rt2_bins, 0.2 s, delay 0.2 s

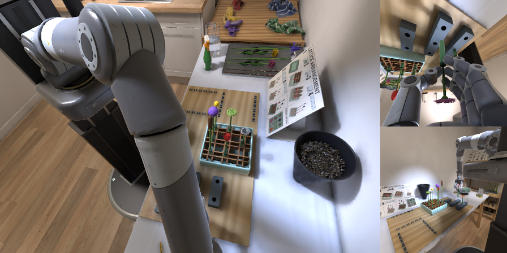R 509 -66 197, -54 37 -76, -66 -75 11, 2, tips 0 -14 176, 30 8 177, 0 11 179, -30 6 177. Base. Camera 682 -148 835, -42 42 -80, 79 60 -10

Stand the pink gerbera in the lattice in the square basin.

0 148 161 130 129 128 128 255 128 128 128 128 128 128 128 128 128 128 128 128 128 128 128
